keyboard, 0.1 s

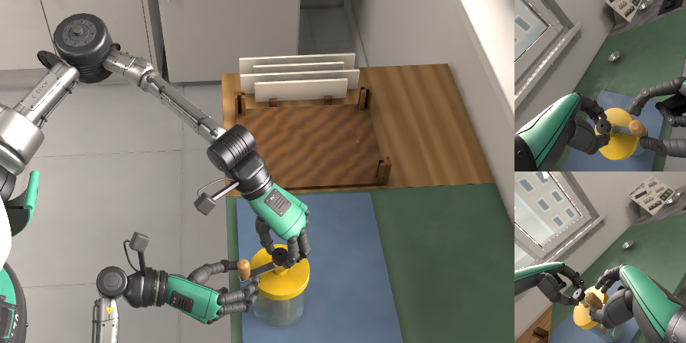R -30 969 631, 73 29 62, 64 2 -76, 34, tips 15 23 124, 24 71 125, 6 72 125, -10 40 66, -21 39 60. L 35 962 671, 1 100 0, -83 1 55, 21, tips 15 -28 124, 24 -65 126, 6 -64 125, -10 -42 56, -22 -42 51. Base. Camera 1146, 0 74 67, 100 1 0

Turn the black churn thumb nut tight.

R> x1 L> w1 e9 x15
